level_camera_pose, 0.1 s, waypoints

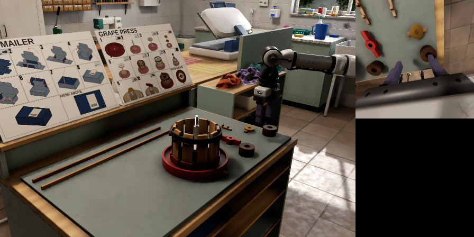R 327 437 1111, 0 100 0, 65 0 76, 67. Base. Camera 1412, 1 37 93, 100 -2 0
R582609528500600500565500576067 B500500500

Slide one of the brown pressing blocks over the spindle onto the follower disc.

R591613534499600500565500576068
